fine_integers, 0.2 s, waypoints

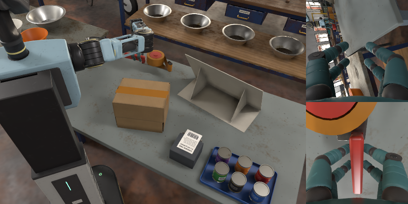R 468 -529 875, -1 1 -100, -82 58 2, 15, tips 18 -15 131, 19 16 130, -19 17 130, -19 -15 131. L 445 183 923, 0 -90 -43, 0 43 -90, 29, tips 18 23 131, 19 -23 131, -19 -23 131, -19 23 131. Base. Camera -764 -193 1839, 65 -22 -73, -34 -94 -1
46793,-52894,87536,14394,-27877,-240,1548,1843,-1539,13081,1857,1629,13048,-1857,1653,13001,-1857,-1473,13061,44532,18304,92286,7,26513,-16815,2941,1838,2295,13102,1857,-2265,13066,-1857,-2288,13074,-1857,2299,13074,0,0,0

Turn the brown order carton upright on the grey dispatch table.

46919,-52935,83324,14211,-27534,295,39,1851,649,11986,1857,-1547,11175,-1857,-1572,11197,-1857,2098,10685,44507,18344,92285,21,26491,-16837,2955,1842,2350,13057,1857,-2291,13073,-1857,-2315,13081,-1857,2323,13080,2,-4,-1
